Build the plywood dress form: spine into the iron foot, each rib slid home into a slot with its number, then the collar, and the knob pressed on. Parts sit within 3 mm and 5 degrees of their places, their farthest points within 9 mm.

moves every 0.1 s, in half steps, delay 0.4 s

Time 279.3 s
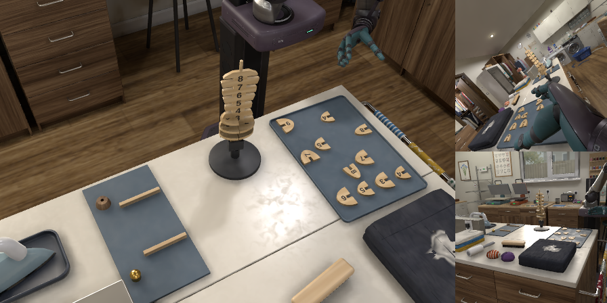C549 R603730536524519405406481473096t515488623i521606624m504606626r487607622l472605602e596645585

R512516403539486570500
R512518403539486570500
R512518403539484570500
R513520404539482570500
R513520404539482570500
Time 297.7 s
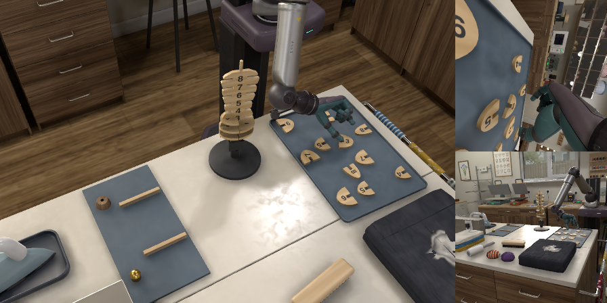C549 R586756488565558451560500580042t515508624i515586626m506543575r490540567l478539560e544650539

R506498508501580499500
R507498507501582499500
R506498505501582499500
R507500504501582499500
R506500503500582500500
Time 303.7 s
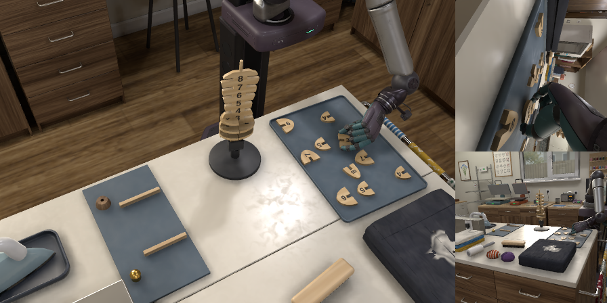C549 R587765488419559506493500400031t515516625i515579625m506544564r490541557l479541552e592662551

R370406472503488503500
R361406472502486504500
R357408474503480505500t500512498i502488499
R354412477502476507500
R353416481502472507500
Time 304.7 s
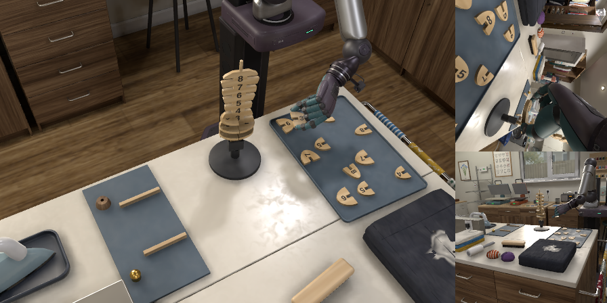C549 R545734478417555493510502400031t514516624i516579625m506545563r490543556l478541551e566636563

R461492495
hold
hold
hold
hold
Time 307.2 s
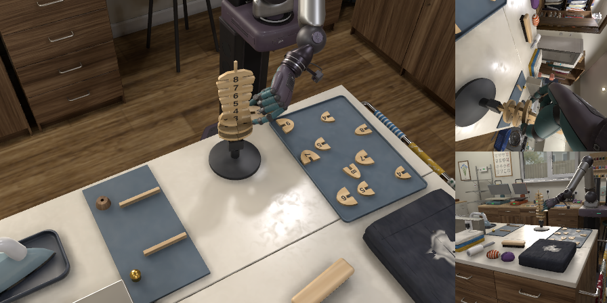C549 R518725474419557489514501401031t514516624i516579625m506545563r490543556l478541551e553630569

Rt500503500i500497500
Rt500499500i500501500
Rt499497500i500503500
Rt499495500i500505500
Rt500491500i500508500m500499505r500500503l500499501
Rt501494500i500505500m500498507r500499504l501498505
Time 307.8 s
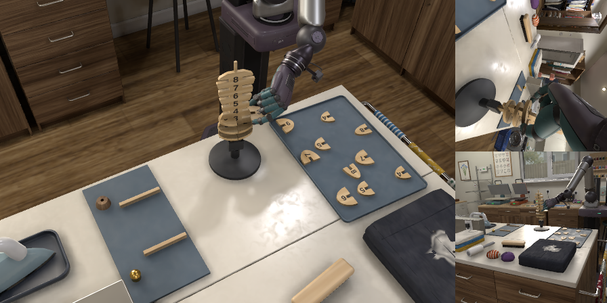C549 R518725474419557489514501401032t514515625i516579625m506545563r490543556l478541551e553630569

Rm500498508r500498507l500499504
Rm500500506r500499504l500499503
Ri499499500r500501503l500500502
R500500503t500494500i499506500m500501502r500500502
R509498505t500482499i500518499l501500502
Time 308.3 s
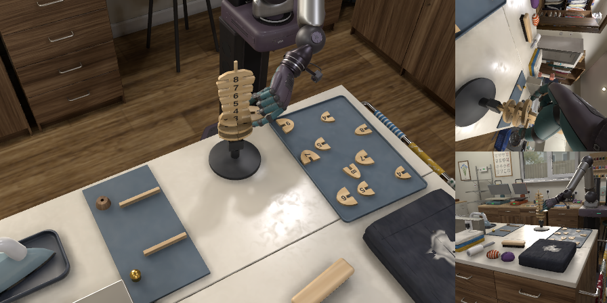C549 R518725474419557490514501401044t514507625i516587625m506543569r490542559l479540554e553630569

R522498509t500483498i500517498m500500501
R543496512r500499502l500500502
R559494515499498501500t500497499
R559494518497490506500
R549494520495478509500
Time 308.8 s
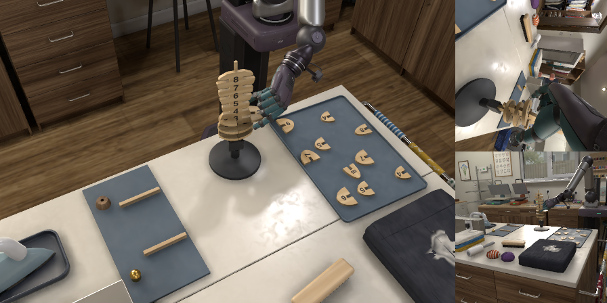C549 R519725474419557490514501401064t515494624i515601625m506544574r490541564l479539558e553630569

R532496521491464516500
R520496523487452521500
R508500524484440524500
R504500525482432526500
R499502526480428528500
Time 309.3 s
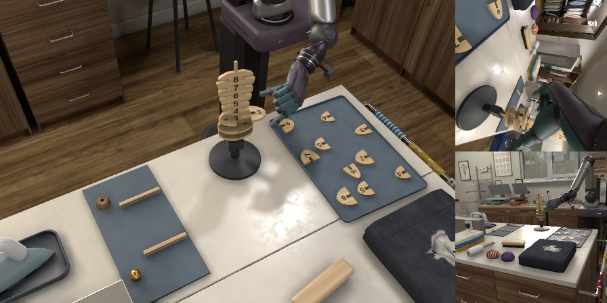C549 R529724477418555484520500402070t515488623i515602625m506544574r490540566l478539559e555629571

R497504527480426528500
R492506527480424528500
R487506529480422525500
R479508529481420524500
R470508530480420522500
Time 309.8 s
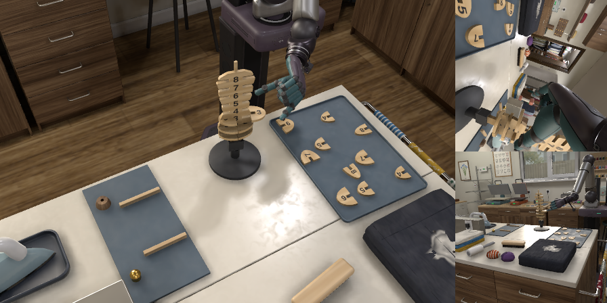C549 R530723479423536447556497417070t515488623i515602625m506544574r490540566l478540559e551627576

R459508528481420521500
R446510527483420519500
R430508524484420515500
R417510517486422512500
R413508510489428509500
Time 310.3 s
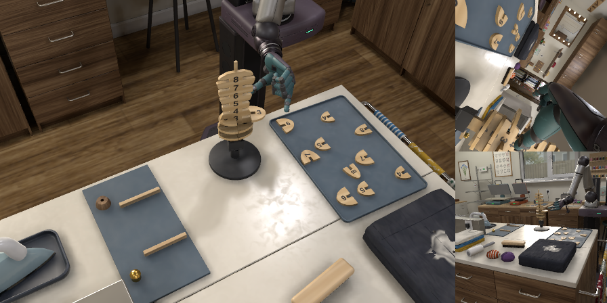C549 R527723482455516412589501455070t515488623i515602625m506544574r490540566l478540559e543629569

R416508500492438506500
R436506491495454503500
R457506485496470502500
R477502487499482501500
hold
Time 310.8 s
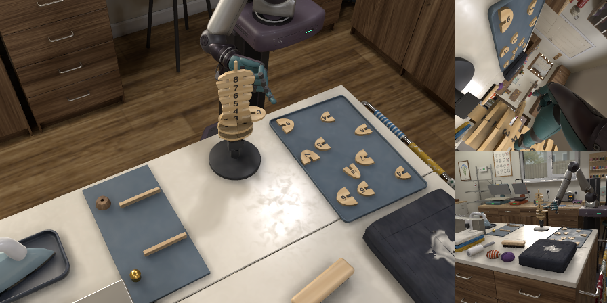C549 R518724485498505400600507498070t515488623i515602625m506544574r490540566l478540559e528638553

hold
hold
hold
hold
hold
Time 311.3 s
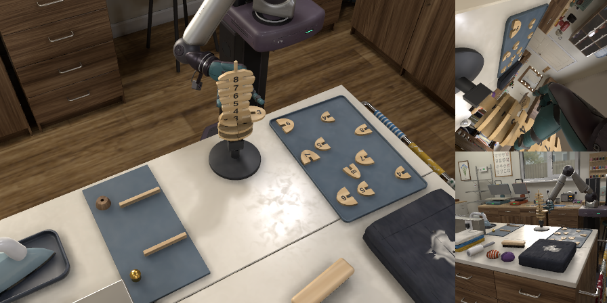C549 R510725483520503402598508520070t515488623i515603625m506544574r490540566l478540559e520646546

hold
R501498501
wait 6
Ri500503499
Rt500495498i501509496m500502509r500500503l501499501
Rt499487494i503515493m498518529r499505523l501499512
Rt499482489i505520487m497557539r495535546l498513536
Rt500482486i505520485m498579522r493576538l493553542
Ri503512490m500561504r496576515l490581513
Rt501495494i501506494m501529494r501547495l492569486
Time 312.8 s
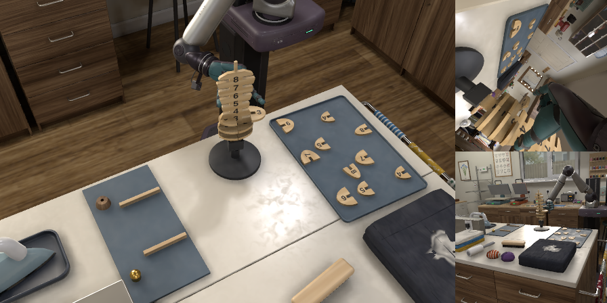C549 R510725482520503402597509521073t515487622i515606624m506544577r490540567l479539559e520646546

Rm501511495r504517493l497534479
Rm500506497r503511494l500510490
R503498500t500506506i500492507m500497504r501500502l503496504
R504498493499500499500t500510509i500493506r500499502l502496504
R505498483t500507505i500496502m500498501r500496504l501497503
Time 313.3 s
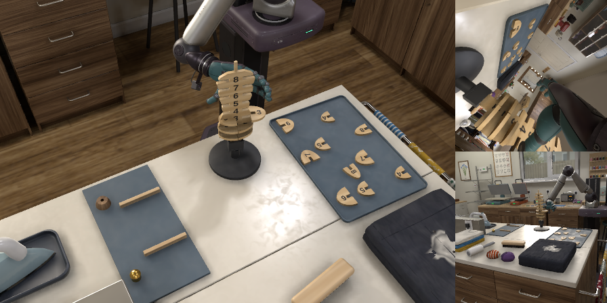C549 R510725482520503402597509521096t515464607i521629608m504624611r485620611l469615594e520646546

R504500471500500497500t500501501i500495504m500495504r500495504l501498502
R504500463t499500500m500495504
R503500457501500496500
R503500457501500496500t500502501m500497502
R504500463t500503502m500499501
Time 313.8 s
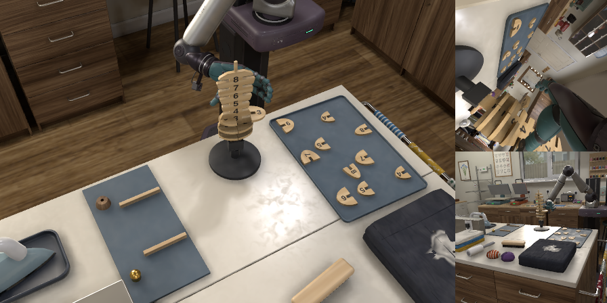C549 R510725481520502402598508521096t515472614i521623613m504625613r487624610l472618592e520646546

R504500471t500503502i500494503m500498501r500495503l500496504
R506500487499500504500t500499500i500496503m500498502r500498502l500497503
R507500498t500503502i500497502m500496503r500497503l500497503
R504498504497500506500t500504502i501500500r500498501
R500498506t500505502
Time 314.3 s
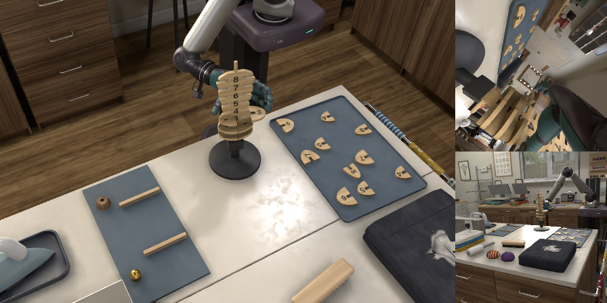C549 R511725474521502402598506521096t515474615i521619617m504619617r487620614l472616593e520649543

Rt501509504i500494503m500496501
Rt501518505i499486505m500494501r500493504l500494505
Rt500496499i500501500m500501500r500498501l500498501
Rt500498500i500499501m500502500r500495503l500495503
Rt501508503i500493503m500499501
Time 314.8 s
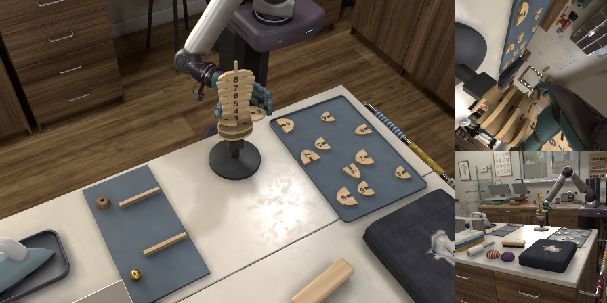C549 R512725472521502402597508521096t515478617i521615619m504615621r488615617l472612597e520649543

Rt501522506i500486504m500494501
Rt501526505i500485504m500493501l500499501
Rt501519505i499487504m500497501
R501498501501498499500t502517504i499487505m500497502r500498501l500498502
R503498500t503513503m500499501
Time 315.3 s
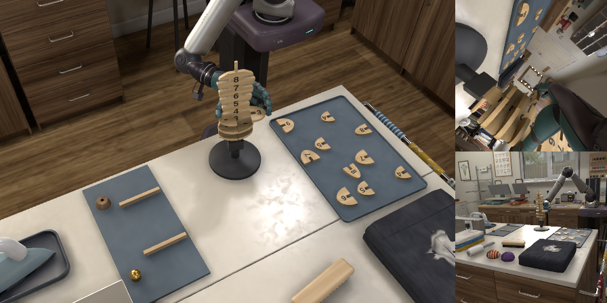C549 R511725472521502402597509521096t515480619i521613620m504613621r488609620l472607600e520649543

R501498499503500497500t502495499i500501500m500505500r500504498l500501499
Rt502494498l500505497
Rt503494498i500502499m500504499
hold
R500498503t500500501
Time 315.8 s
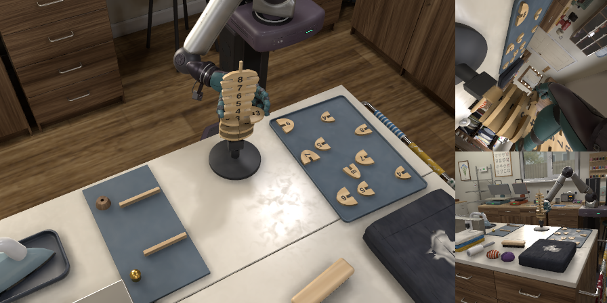C549 R511725472521502402597508521096t513488622i521609622m504606624r488607621l472604602e520649543

Rt499502501i500498501m500499501r500498501l500498501
Rt499510503i500494502m500496501
Rt500503501i500498501m500498501
R497498503
R496498504t500501500r500495502l500496503
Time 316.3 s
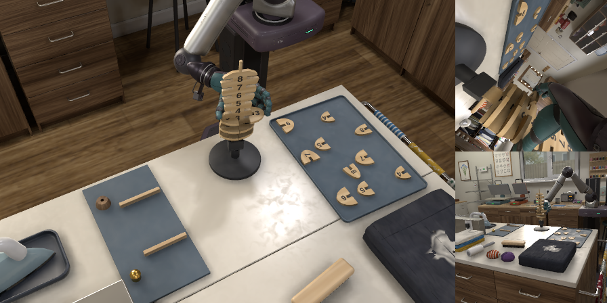C549 R511725472521503402598507521096t516481620i521611621m504611623r488612619l472609599e520649543

Rt500511503i500494502m500497500
Rt500521504i500488503m500494500
R497498503t501527504i500484504m500493501
Ri500483504m500495501
Rt501495500i500498502m500504501r500503499l500503498
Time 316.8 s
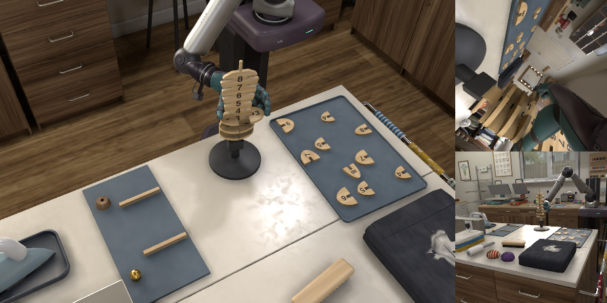C549 R511725472521503402598507521096t515485621i521611622m504609624r488607621l472605602e520649543

Rt502492499m500506500
Rt502492498
hold
Rt501500500i500497501
Rt500503501
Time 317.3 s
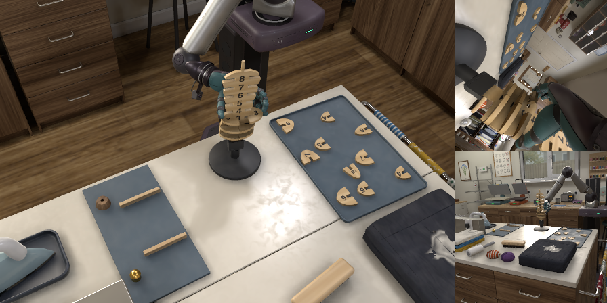C549 R511725472521503402598507521096t514489623i521609623m504605625r488607621l472604602e520649543

Ri501497501
hold
Rt499501500
hold
R496498502501500496500t499502501i500497501
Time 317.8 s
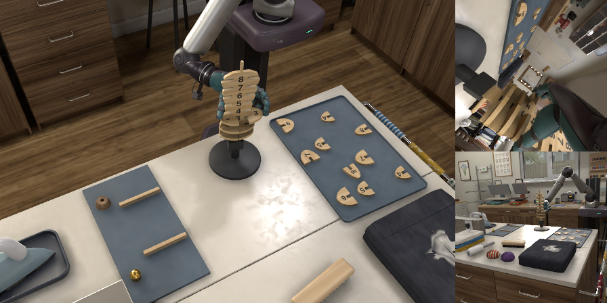C549 R511725472521503402598507521096t516485622i521608623m504608625r488608621l472604602e520649543

R490494502501500493500t500503502i500498501m500498501r500498501l500499500
R487494502501500493500t500506502i500497501m500498500r500494501l500497502
Rt501514503i499492502m500496500
R493498502500498500500t501520504i499487504m500495501r500497500
R495500503500498503500t500498499i500497501m500501500r500503500l500503498
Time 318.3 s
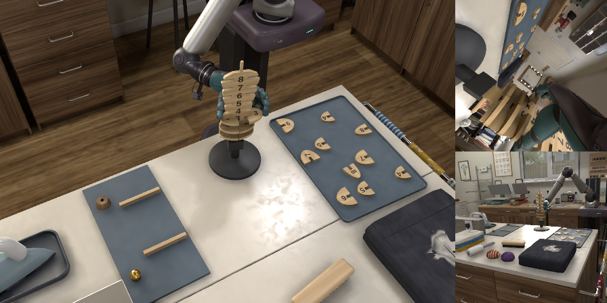C549 R511725472521503402598506521096t515486622i521608623m504608625r488608621l472604602e520649543

R496500502499498504500t500497499i500496502m500502500r500504500
Rt500496499i500494502
hold
Rt500503501i500491503m500498500r500497500l499501500
Ri500491503
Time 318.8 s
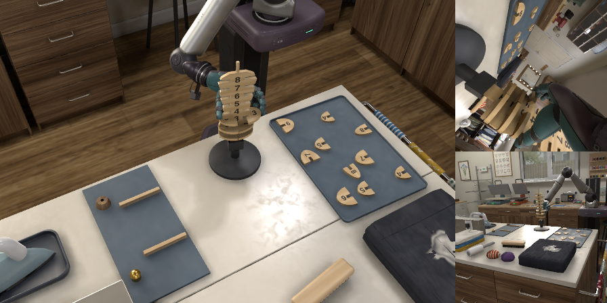C549 R509724472522503402597504522096t515489623i521609623m504604625r488605622l472602604e519649543

Ri500490503r500498500
Rt500503501i500489503
Rt500504501i500489503
R494500500500500503500i500489503
R493500502499500504500t500506502i500496501m500497500r500498500
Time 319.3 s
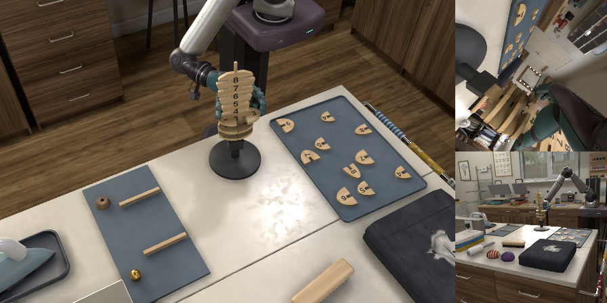C549 R509724472522503403597505522096t515488623i521607623m504604625r488603622l472602604e519650543

Rt500512503i500497501r500497500l500498501
R493500502t501522504i500491503m500495501
Rt501532503i500483505m500493501
Rt502533502i500477505m500493500
Rt502527501i500476506m500495500r500498500l500499501
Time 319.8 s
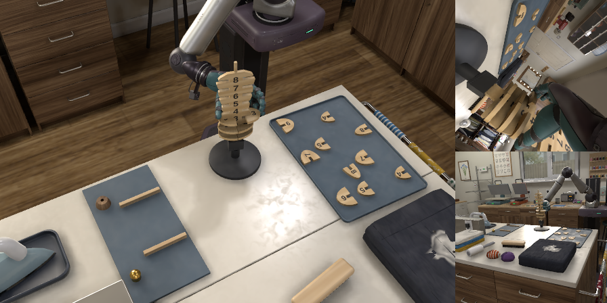C549 R509724472522503403597506523096t515489623i521607624m504603625r488603622l472602604e519650543

Rt502493499i500495502m500506500r500501500l500501500
Rt503491498i500492502m500507500r500501500
Rt504489498i500494501
Ri500494501
Rt500499500
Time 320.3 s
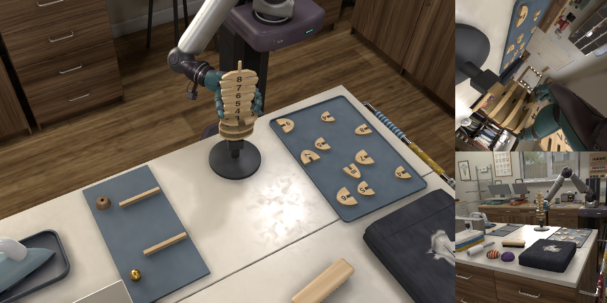C549 R507724472522503402597507522082t512502626i521604624m504594626r488600622l472600605e518650543

Rt499502501
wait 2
R499500501499504501500t500501500
R497500503499508501500t500502500i500498500m500498500r500498500l500499500
R497500503499510501500t500505501i500496501m500499500r500494500l501495502
Rt500514503i500492502m500497500
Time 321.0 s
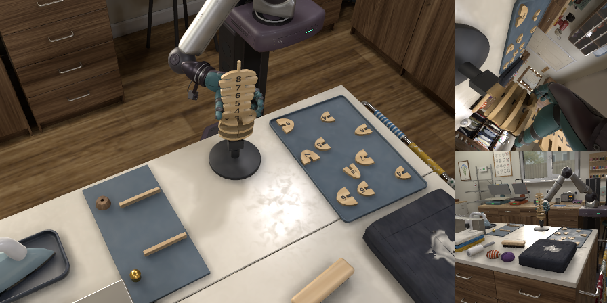C549 R508725472522503403597507522093t515492624i521600625m504600626r488601622l472601604e519650543

R497500503t500520503i500488502m500496500l500497502
R496500502499500501500t500517502
Rt501518502i500486502m500497500
R499498501t501521501i500484502m500497500
Rt502536499i500476502m500493500
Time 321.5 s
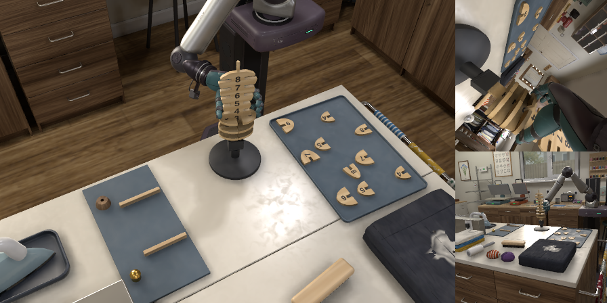C549 R508725472518503402598508518087t515497626i520601625m504598626r488595622l473596606e519649543

Rt503536498i500476502
Rt504531496i499475500m500494499r500497500l500498501
Rt505524498i499477501m500496500
Rt504514499i499485501m500499500
R500500503t505525498i499479500m500498500
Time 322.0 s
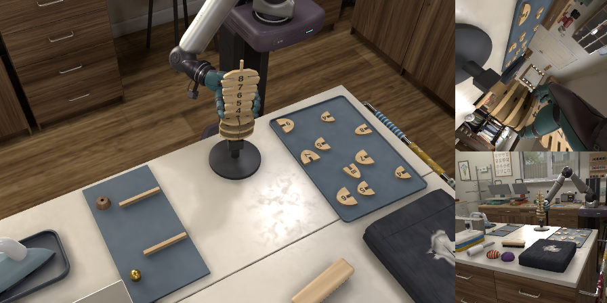C549 R507725472518503402598509518073t513506627i521597626m504591626r488595622l472596607e519649543

Rt505536496i499474500m500495500
Rt505537495i499474500
Rt506539493i499471499m500492499r500497500l500497501
hold
Rr500497500
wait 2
Rt504524498i499482501m500496500
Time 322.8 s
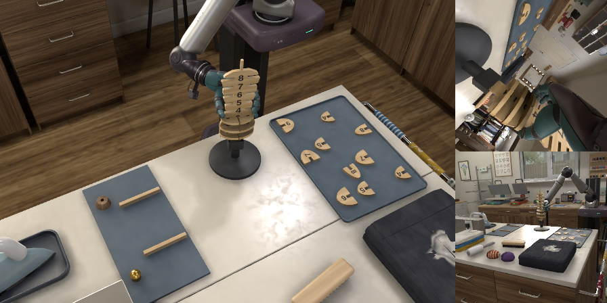C549 R507725472518502402598509518071t514506626i521595626m504589625r488591622l472593608e519649543

R500500506t501504500i500497500m500499500
R499500513t500498500i500502500m500502500r500502500l500502500
R496500526t500497500i500504500m500504500r500505500l500504499
R491498546t501493500i500507500m500512500r500512500l500509496
R491496567500502500500t502485498i500511497m500516500r500515500l500511495
R501498576503508500500i500505499l500509495
R521504578507516498500m501505500r500506500
R559514566514530496500
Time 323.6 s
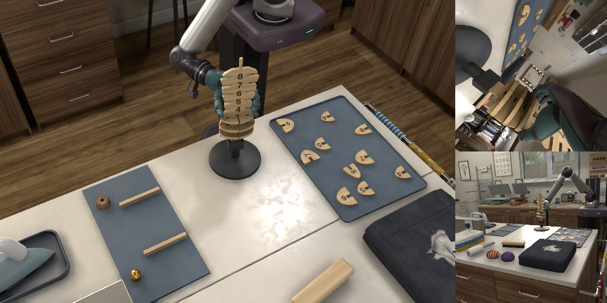C549 R507725473518503402598509518077t513503625i521598625m503591625r488591622l472593608e519649544

R599524551521542495500r500501500
R636532531528552490500
R659538511530556487500
R668542495530554484500
R672542482530552484500
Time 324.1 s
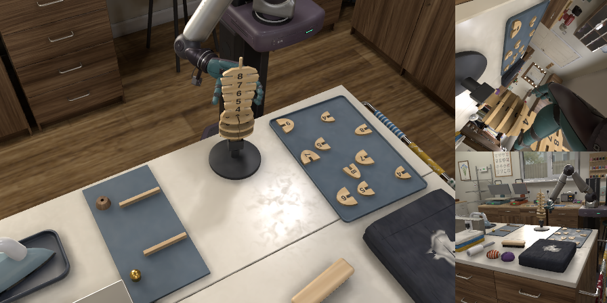C549 R508726486511505401599507512096t515488623i521606624m504606625r488607622l473601604e521644549

R670542472527548484500
R669540464526546483500
R670540457523542483500
R672538452520542483500
R673538448519540485500
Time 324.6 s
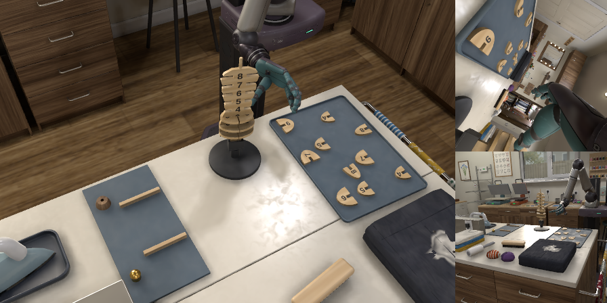C549 R535733487478523405597500477096t515488623i521606624m504606625r488607622l473601604e539634559

R673538445518542486500e610540488
R673540442516542488500
R673540442515542486500
R674542444515542486500
R671544444514542488500e606588469
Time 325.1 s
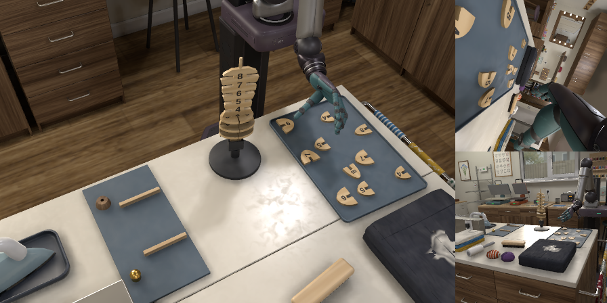C549 R562740479457538418588497452096t515488623i521606624m504606625r488607622l473601604e559635561

R667548446514544488500e597602458
R657552450512544489500e585616447
R638554460512540489500e574620448
R612554468511534491500
R578546479508524494500
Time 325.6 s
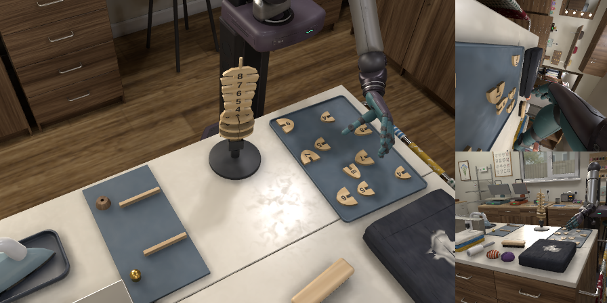C549 R597749467438550439569497428096t515488623i521606624m504606625r488607622l473601604e581647557

R547536486504516496500
R524522494
hold
hold
hold
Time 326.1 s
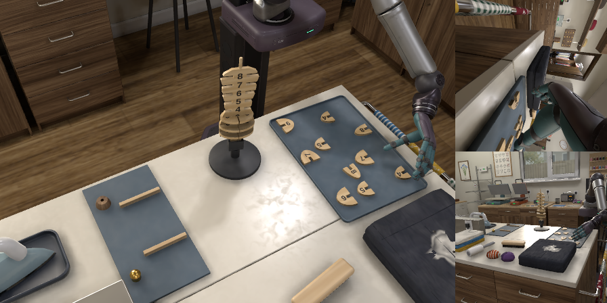C549 R621758460429557459550499413096t515488623i521606624m504606625r488607622l473601604e594668548

R497500500
hold
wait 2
R496498499
hold
R496498499
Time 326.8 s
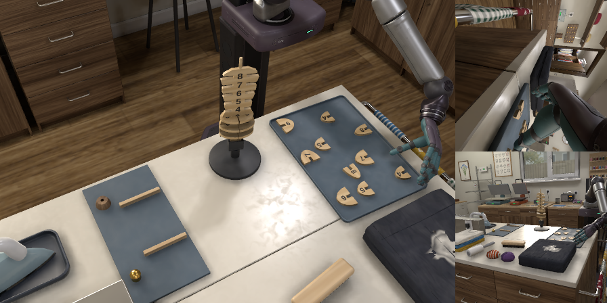C549 R626763459428559463545500411096t515488623i521606624m504606625r488607622l473601604e596673547

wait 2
Rm500499500
R496498502i498500500m500483499r500491501l499502499
Ri496500500m500456487r500464497l501482505
Ri495500500m501444463r501438471l505451496
Ri496500500m502461456r502449451l507440470
Rm501483469r501475452l504462453
